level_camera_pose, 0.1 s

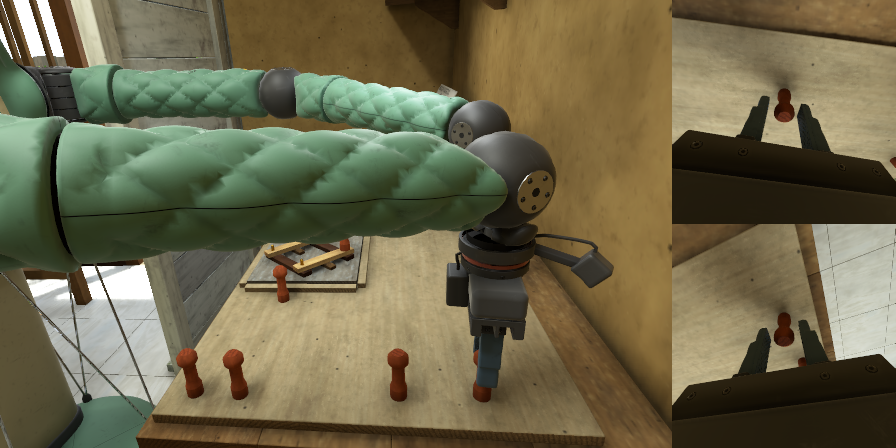R 145 320 359, 0 100 1, -24 1 -97, 38. L 207 319 610, 0 100 0, -24 0 -97, 38. Camera 387, -3 37 93, 100 7 0
R536580340500600501476501403038 L552580403500600500476500403038

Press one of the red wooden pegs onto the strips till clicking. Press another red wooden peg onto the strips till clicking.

R536580340500600500476500403000 L552580403500600500476500403000
